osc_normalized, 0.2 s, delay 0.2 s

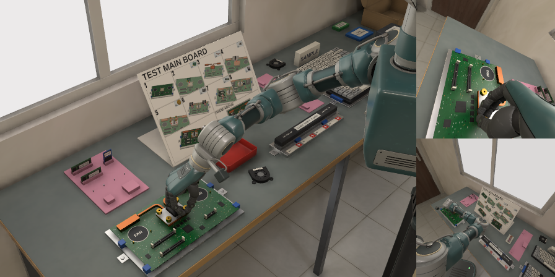R 508 118 853, -7 -3 -100, 84 54 -8, 0, tips 20 43 122, 23 56 125, 7 58 125, -10 40 59, -21 40 53. Base. Camera 189 948 1802, 23 -75 -63, -96 -29 0

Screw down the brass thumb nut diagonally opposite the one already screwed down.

[-0.002, 0.004, 0.003, 0.000, 0.000, 0.000, 1.00, 0.002, 0.013, -0.010, 0.001, -0.006, -0.006, -0.001, -0.008, -0.007, 0.001, -0.001, -0.011, -0.002, 0.004, -0.011, 0.000, 0.000, 0.000]
